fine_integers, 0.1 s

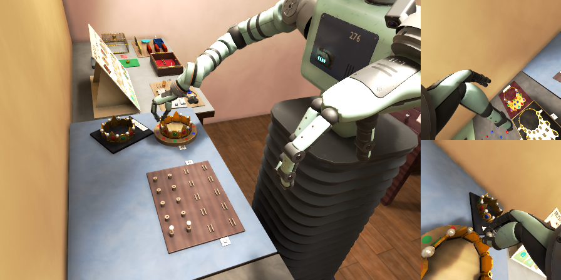R 448 -346 67, 10 -4 -99, 96 -26 10, 2, tips 13 33 104, 20 49 105, 6 46 105. L 420 372 462, 0 0 -100, -100 0 0, 81, tips 13 10 103, 18 -89 104, 3 -90 105. Base. Camera 615 533 651, -31 -73 -61, -94 34 6
44805,-34583,6711,24194,18538,779,200,1270,3324,10414,2043,4923,10542,551,4645,10534,41955,37223,46218,-22217,22203,-19,8060,1269,1031,10332,1783,-8902,10427,345,-8951,10525,0,0,0

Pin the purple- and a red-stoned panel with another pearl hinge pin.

44866,-34476,6170,24193,18545,779,6,1290,3464,10374,2024,4836,10520,552,4622,10528,41991,37234,46203,-22224,22211,-13,8060,1267,1030,10332,1784,-8902,10427,345,-8951,10525,13,12,0
